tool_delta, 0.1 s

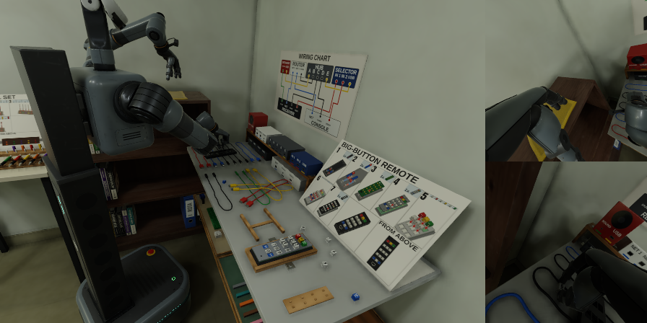R -97 538 1296, 5 100 6, 81 -7 58, 2, tips 16 32 123, 24 58 125, 6 44 73, -13 40 65. L -343 145 1224, 0 100 0, -15 0 -99, 96, tips 17 13 122, 29 -106 123, 6 -107 125, -18 -107 121. Camera 555, 3 44 90, 100 -6 0

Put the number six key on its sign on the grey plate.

R499501485500500500498t501502500i500498499m500500500r500500500 L500499500
